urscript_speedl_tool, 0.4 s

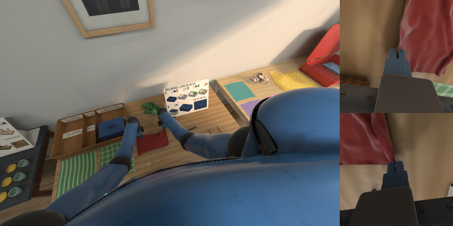R -47 921 405, 4 99 -11, -33 11 94, 2. L -245 921 331, 4 99 -10, 34 -11 -93, 2. Base. Camera 1726, 0 85 52, 100 0 0

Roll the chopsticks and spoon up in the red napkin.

speedl(in_tool([0.001, 0.055, 0.030, 0.05, -0.01, 0.00]), a=5) # right
rq_move(252) # right
speedl(in_tool([0.000, -0.055, 0.033, -0.07, 0.00, 0.00]), a=5) # left
rq_move(255) # left
set_base([0.000, 0.000, 0.000])
